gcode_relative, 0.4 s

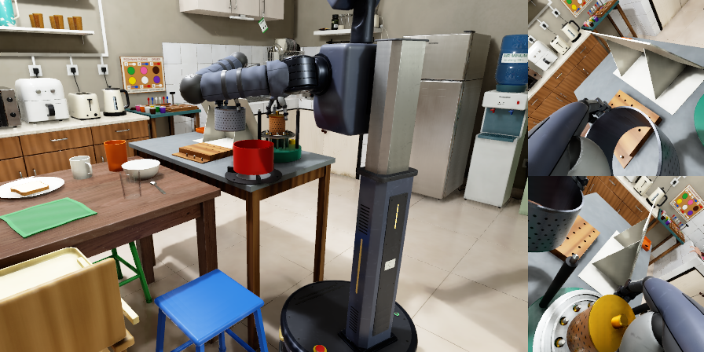R 534 18 997, 2 -3 -100, 95 31 1, 84, tips 15 -3 124, 24 97 125, 7 96 125, -10 41 57, -22 41 52. L 551 241 1043, 1 0 -100, -100 -4 -1, 96, tips 16 24 117, 22 -119 117, 4 -120 118, -12 -115 117, -28 -109 99. Base. Camera -848 843 1248, 83 -45 -32, -48 -88 0

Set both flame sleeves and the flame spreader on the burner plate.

T1 G91 G1 X5.2 Y-9.7 Z48.4 A0.0 B0.0 C-0.2 S93.8
T1 M100 (thumb) 0.0 -1.3 0.0
T1 M100 (index) 0.0 1.0 -0.1
T1 M100 (middle) 0.0 1.1 0.0
T1 M100 (ring) -0.5 0.8 3.8
T1 M100 (little) 0.9 -3.3 4.7
T2 G91 G1 X-1.9 Y-22.9 Z78.8 A-0.3 B0.0 C0.0 S96.0
